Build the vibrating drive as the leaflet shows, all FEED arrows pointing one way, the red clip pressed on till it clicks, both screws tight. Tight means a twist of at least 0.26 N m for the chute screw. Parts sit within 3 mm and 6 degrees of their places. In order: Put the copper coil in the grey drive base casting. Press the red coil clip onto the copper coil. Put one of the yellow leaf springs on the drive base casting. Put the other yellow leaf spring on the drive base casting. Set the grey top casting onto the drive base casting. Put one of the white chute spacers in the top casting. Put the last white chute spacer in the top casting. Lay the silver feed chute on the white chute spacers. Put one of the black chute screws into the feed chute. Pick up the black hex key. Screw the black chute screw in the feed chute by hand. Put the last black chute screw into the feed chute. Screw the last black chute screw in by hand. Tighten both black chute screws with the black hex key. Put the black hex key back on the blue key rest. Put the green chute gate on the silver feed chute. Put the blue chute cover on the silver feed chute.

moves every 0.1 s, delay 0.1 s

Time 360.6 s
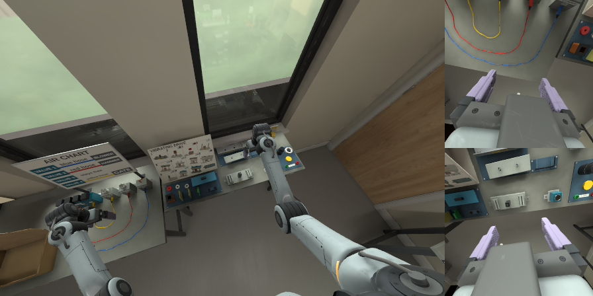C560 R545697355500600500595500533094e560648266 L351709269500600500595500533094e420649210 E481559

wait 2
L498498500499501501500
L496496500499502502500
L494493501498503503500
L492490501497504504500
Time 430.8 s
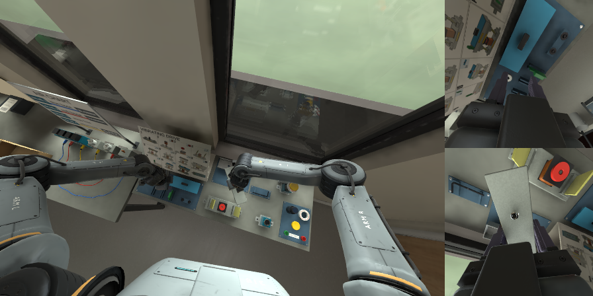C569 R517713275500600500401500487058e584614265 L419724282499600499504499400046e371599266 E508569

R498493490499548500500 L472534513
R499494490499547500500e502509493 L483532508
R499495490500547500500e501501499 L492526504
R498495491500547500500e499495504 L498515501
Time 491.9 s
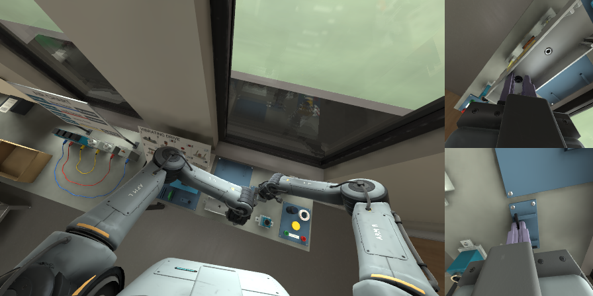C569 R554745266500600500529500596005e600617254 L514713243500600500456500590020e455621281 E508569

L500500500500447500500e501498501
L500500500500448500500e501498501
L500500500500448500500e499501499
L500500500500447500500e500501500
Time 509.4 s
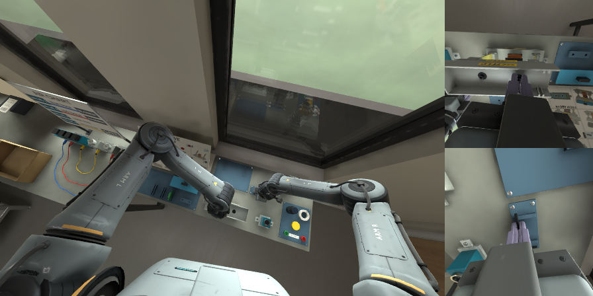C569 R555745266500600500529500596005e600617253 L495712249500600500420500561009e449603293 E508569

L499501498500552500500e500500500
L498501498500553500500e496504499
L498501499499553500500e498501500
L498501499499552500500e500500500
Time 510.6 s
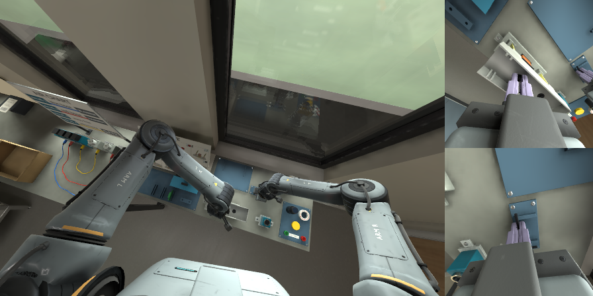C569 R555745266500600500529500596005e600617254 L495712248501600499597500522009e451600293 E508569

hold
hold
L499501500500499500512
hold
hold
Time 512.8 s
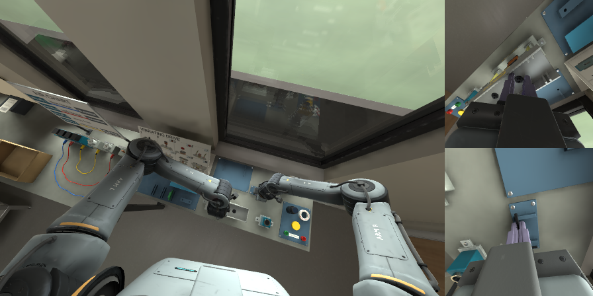C569 R554745266500600500529500596005e600617254 L495712248500600499445501583021e435619286 E508569

L500500500500447500500e496505496
L500500500500447500500e499500499
L500500501500448501500e501500500
L500501499500448501500e500502499
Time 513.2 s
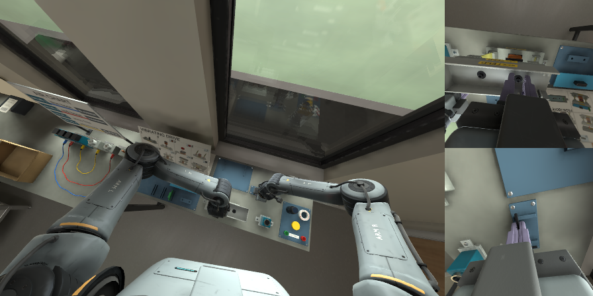C569 R554745266500600500529500596005e600617254 L494713249500600499402500518021e434621284 E508569

L500500500500448500500e501500500
L500500500500447500500e501498502
L500500500500447500500e501500500
L500500499500448501500e502498501
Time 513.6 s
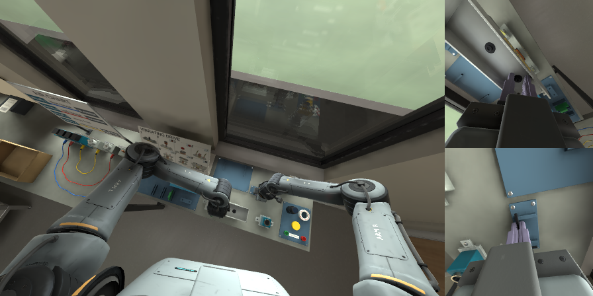C569 R555745266500600500529500596005e600617253 L495712249500600500419500441021e434621285 E508569

L500500500500448501500e500501499
L501500501500447500500e500500500
L500500499500447500500e500500500
L500499500500448500500e501499501
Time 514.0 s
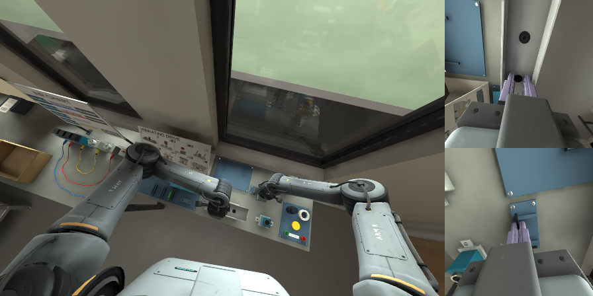C569 R554745266500600500529500596005e600617254 L495713249500600500486500401021e434621284 E508569

L500500500500448500500e499502499
L500500500500447501500e500501499
L500500499499451500500
L500500500500470500500e496504497
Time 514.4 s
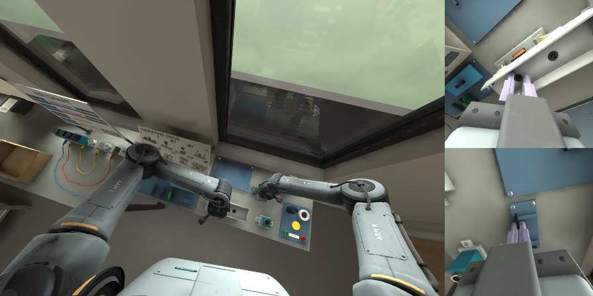C569 R555746266500600500529500596005e600617254 L495713248500600499560499420021e433622283 E508569

hold
L500500501500499500500
hold
L500500500500500500479
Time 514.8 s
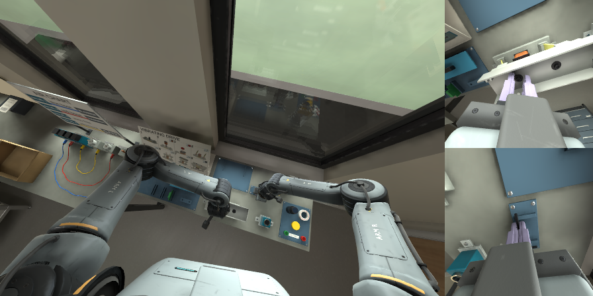C569 R554745266500600500529500596005e600617254 L494713249500600499567499426021e433622283 E508569

hold
L501499500
hold
hold
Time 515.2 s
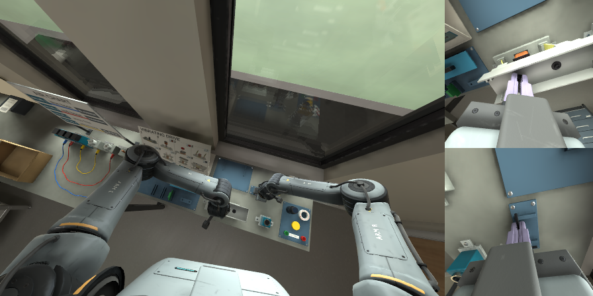C569 R554745266500600500529500596005e600617254 L495713248500600499567500426009e433622283 E508569

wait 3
L500499500500504500500
L500499500500522500500
L500499500500542500500
L501500500500551500500e511485511
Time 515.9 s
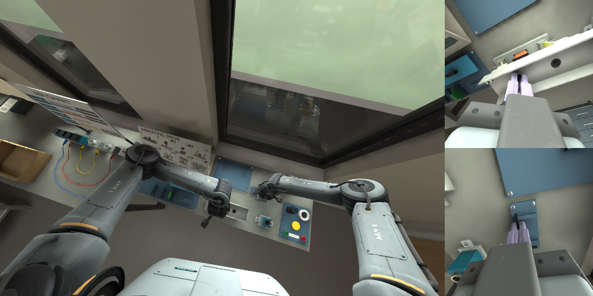C569 R554745266500600500529500596005e600617254 L495713249500600500548500412009e435620285 E508569

L501500500500552499500
L500499499500552499500
L500499499500553500500e514483509
L501500499500553500500
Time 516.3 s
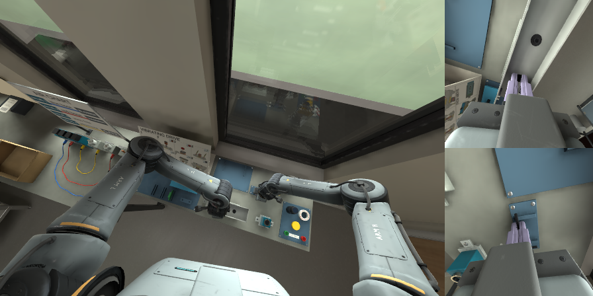C569 R554745266500600500529500596005e600617253 L495713249500600500470500405009e440613289 E508569

L501500499500552500500e516482508
L500499499500552500500
L500500498499553499500
L500500498499553499500e510488504
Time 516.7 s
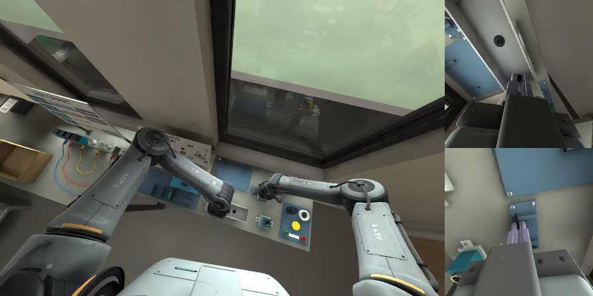C569 R555746266500600500529500596005e600617253 L495713249500600500410500455009e447605292 E508569

L500500498500552500500e509492502
L500500498500552500500e502499500
L499500498499553500500e496502500
L499500498499553500500e499500500
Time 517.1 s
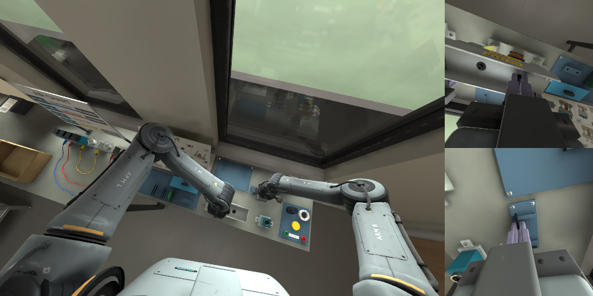C569 R555745267500600500529500596005e600617253 L495713249500600500406500534009e449604292 E508569

L499500498500552500500e498501500
L499500499500552500500e500500500
L499500499499552500500e500498501
L498500499499553500500e499499501
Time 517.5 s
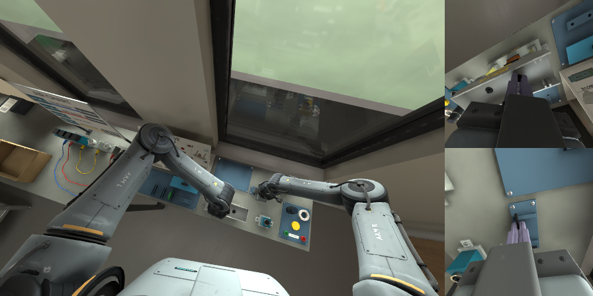C569 R555745266500600500529500596005e600617254 L495713249500600500459500591009e449603293 E508569

L498500499500553500500e498500501
L498500500500552500500e498501500
L498500500500552500500e498501500
L498500500500553500500e502498500
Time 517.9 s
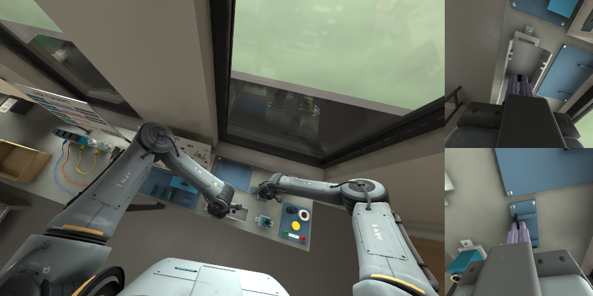C569 R555745266500600500529500596005e600617254 L495713249500600500537500593009e449603293 E508569

L499500500500553500500e500500500
L499500500500552500500
L499500500500549500500
L499500500500530500500
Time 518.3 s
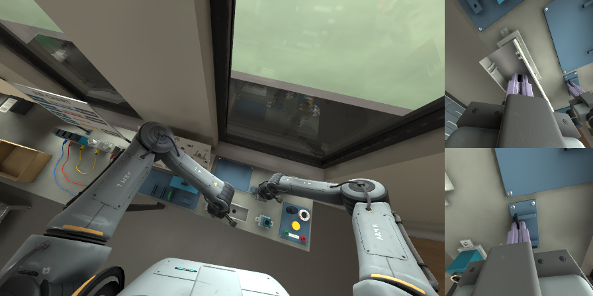C569 R555745266500600500529500596005e600617254 L495713248500600499593500538009e452600293 E508569

L499500501500510500500
hold
hold
L499500500500500500511
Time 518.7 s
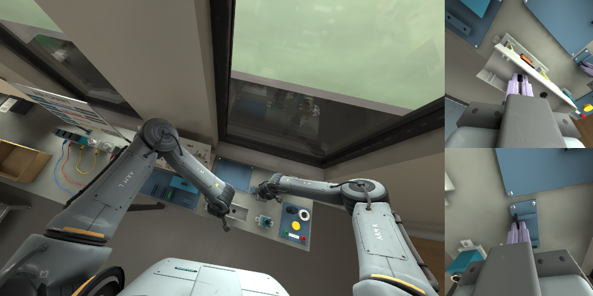C569 R555745266500600500529500596005e600617254 L495713248500600499598500521009e453599293 E508569

hold
hold
hold
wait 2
L500500500500496500500
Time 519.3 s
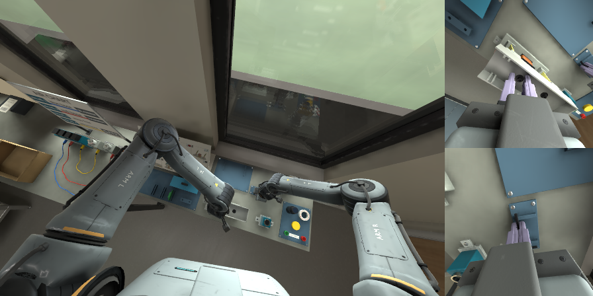C569 R555745266500600500529500596005e600617254 L495713248500600499598500520020e453599293 E508569

L500500500500477500500
L500500500500458500500
L501500500500449501500
L501500500500448501500
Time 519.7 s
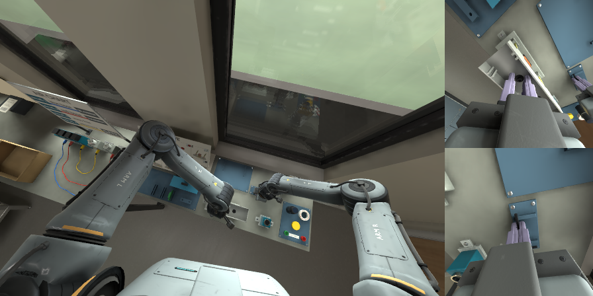C569 R554745266500600500529500596005e600617254 L495713248500600499580500560020e447605292 E508569

L501500500501448500500
L499500500501447500500
L500500500500447500500
L500500500500448500500
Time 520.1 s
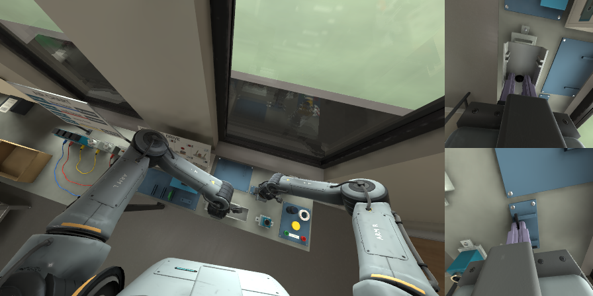C569 R554745266500600500529500596005e600617254 L495712248500600500512500599020e440612289 E508569

L500500500500448500500
L500501500500447500500
L500501500500448501500
L500500500500448501500e495509494
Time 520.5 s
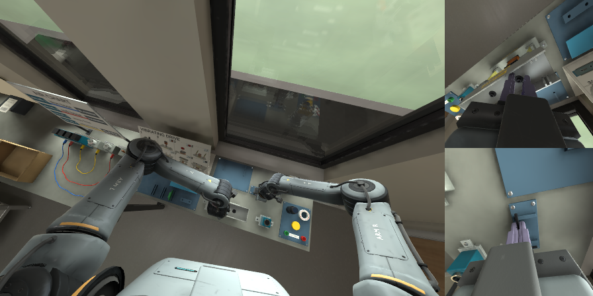C569 R554745266500600500529500596005e600617254 L495713248500600499437501577020e434620285 E508569

L501500500500447500500e497504497
L500500500500447500500e499501499
L499500500500448501500e500501499
L500500500500448501500e502498501
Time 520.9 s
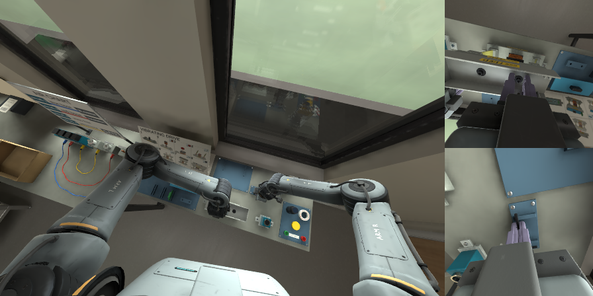C569 R554745266500600500529500596005e600617254 L495713248500600499400500508020e434621284 E508569

L501500500500447500500e500501499
L500500501500447500500e500500500
L499500500500448501500e500500500
L500499500500448500500e502499500
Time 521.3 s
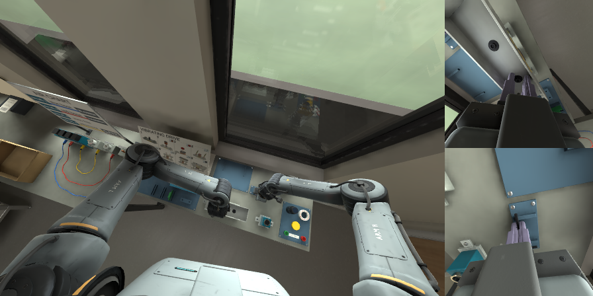C569 R554745266500600500529500596005e600617254 L494713249500600499425500433020e434621284 E508569

L501500499500447500500e502498502
L500500500500447500500e501500500
L500500500500448500500e500501499
L500500500499448501500e499502499
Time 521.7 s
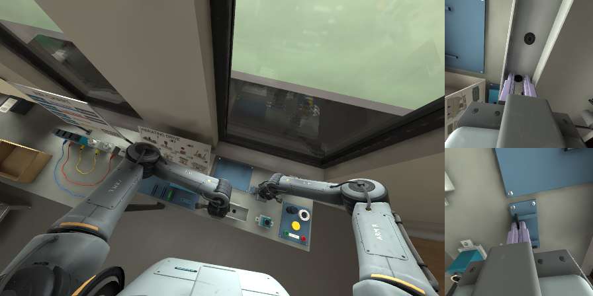C569 R555745266500600500529500596005e600617254 L495713249500600500496500400020e434621284 E508569

L500500500499448501500e501499501
L500500500500451500500e499500499
L500500500501469500500
hold
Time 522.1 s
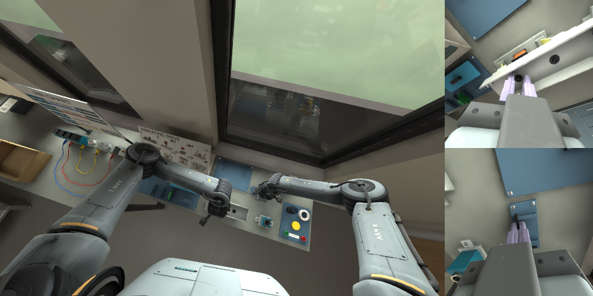C569 R555745267500600500529500596005e600617254 L495713248500600499564500423020e433622284 E508569

L500500500500499500500
hold
L500500501500500500480
hold
L500499500
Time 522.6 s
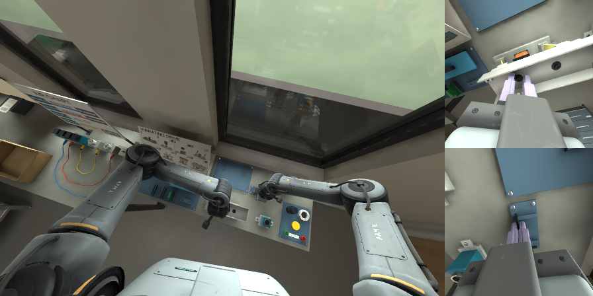C569 R554746266500600500529500596005e600617254 L495713249500600500567500426020e433622284 E508569

L500499500
hold
hold
hold
hold
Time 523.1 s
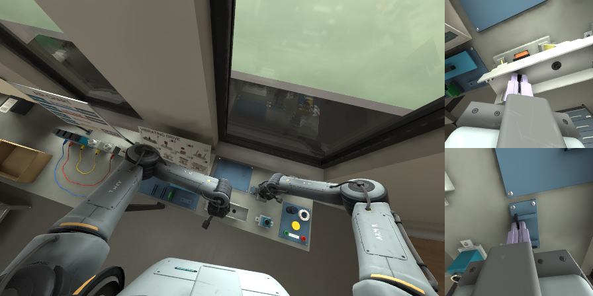C569 R555746266500600500529500596005e600617254 L495713249500600500567500426009e433622284 E508569

L500500500500504500500
L500500500500523500500
L500500500500542500500e509488509
L501500500500551500500
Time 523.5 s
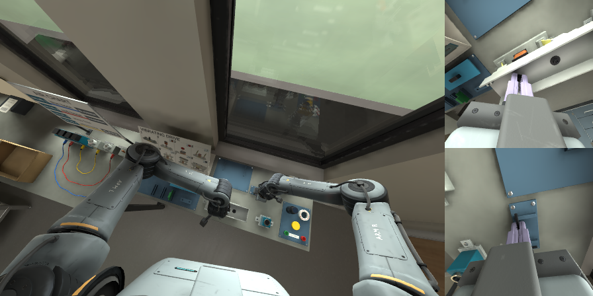C569 R554745266500600500529500596005e600617254 L495713249500600500539500408009e435619286 E508569

L501500500500553499500e512483510
L500499500500552499500
L500499499500552500500
L501500499500552500500e516483508
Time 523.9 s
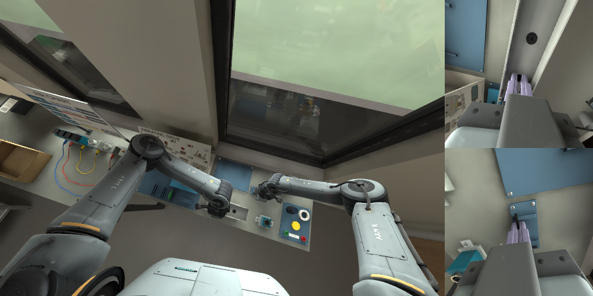C569 R554746266500600500529500596005e600617253 L495713249500600500461500408009e441612289 E508569

L501500499499553500500
L500500499499553500500
L500500499500552499500
L500500499500552499500e509490503
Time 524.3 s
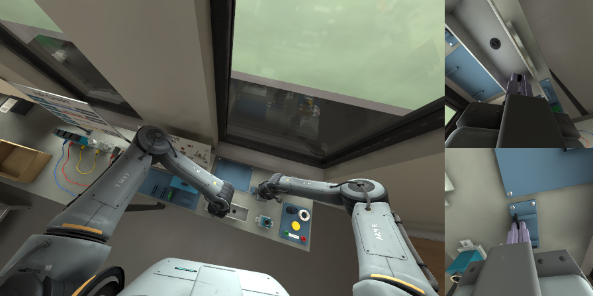C569 R555745266500600500529500596005e600617253 L495713249500600500406500465009e448605292 E508569

L500500498500552500500e502498501
L500500498500553500500e501500500
L499500498499553500500e499500500
L499500499499552500500e500498501
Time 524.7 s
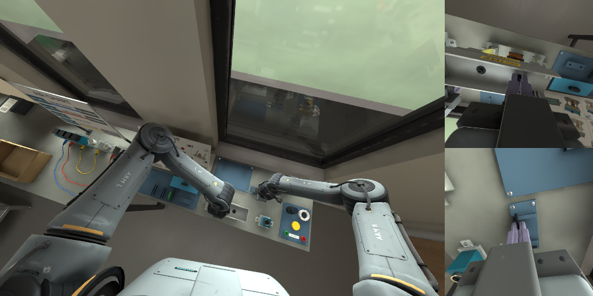C569 R555745267500600500529500596005e600617253 L495713249500600500410500543009e449604292 E508569

L499500499500552500500e500500500
L499500499500552500500e497503499
L499500499500553500500e499500500
L499500499499553500500e500499501
